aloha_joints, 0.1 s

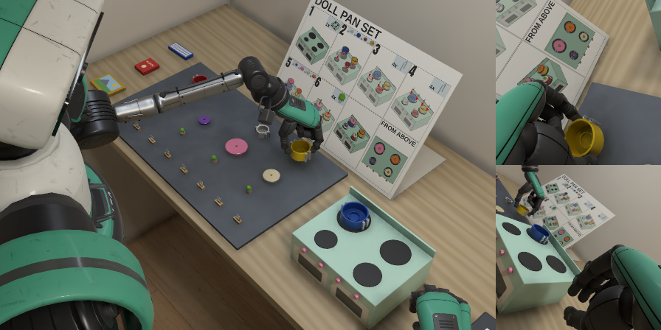R joints 23 22 -1 83 84 -74 -70, 538 -171 136, 21 46 -87, 36 79 50, 12, tips 15 33 124, 21 60 125, 4 61 125, -12 61 122, -28 63 109. L joints 20 31 -6 86 41 -63 -15, 551 320 58, 0 -1 -100, -96 29 -1, 25, tips 15 -19 124, 15 -72 126, 6 -44 65, -10 -41 58, -21 -40 52. Torso joints 291. Base. Camera 99 -584 1029, 24 66 -71, 94 -34 0
[0.342, 0.540, -0.102, 1.505, 0.723, -1.095, -0.269, 0.26, 0.015, -0.019, 0.124, 0.015, -0.072, 0.126, 0.006, -0.044, 0.065, -0.010, -0.041, 0.058, -0.021, -0.040, 0.052, 0.404, 0.384, -0.024, 1.444, 1.460, -1.293, -1.220, 0.13, 0.015, 0.033, 0.124, 0.021, 0.060, 0.125, 0.004, 0.061, 0.125, -0.012, 0.061, 0.122, -0.028, 0.063, 0.109, 0.291, 0.000, 0.000, 0.000]

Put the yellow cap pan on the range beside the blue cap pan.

[0.381, 0.510, -0.145, 1.584, 0.656, -1.173, -0.168, 0.10, 0.016, -0.028, 0.123, 0.016, -0.063, 0.124, 0.006, -0.044, 0.064, -0.010, -0.042, 0.057, -0.021, -0.040, 0.052, 0.404, 0.384, -0.024, 1.443, 1.460, -1.293, -1.220, 0.13, 0.015, 0.033, 0.124, 0.021, 0.060, 0.125, 0.004, 0.061, 0.125, -0.013, 0.061, 0.122, -0.028, 0.063, 0.109, 0.291, 0.000, 0.000, 0.000]
